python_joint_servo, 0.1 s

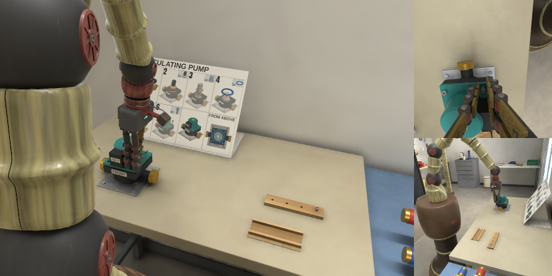R joints -35 14 30 99 10 35 -77, 452 334 96, -2 11 -99, -97 -25 0, 15. Torso joints 259. Base. Camera -78 -266 618, 72 49 -49, 58 -81 4
arm.servo_j([-0.616, 0.244, 0.517, 1.737, 0.183, 0.603, -1.352])
arm.gripper.move(0.015)
torso.move(0.259)
base.move(0.000, 0.000, 0.000)

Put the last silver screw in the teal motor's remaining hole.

arm.servo_j([-0.615, 0.241, 0.515, 1.737, 0.182, 0.607, -1.352])
